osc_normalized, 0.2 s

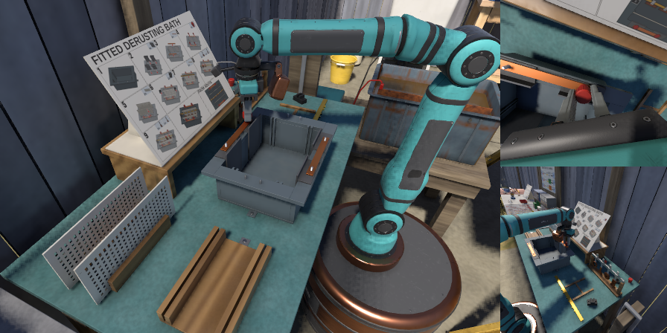R 511 218 155, 0 0 -100, 61 -79 0, 27. Base. Camera 84 910 639, 39 -65 -65, -86 -52 0

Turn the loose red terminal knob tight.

[0.000, 0.000, 0.000, 0.000, 0.000, 0.000, 0.24, 0.000, 0.000, 0.000]
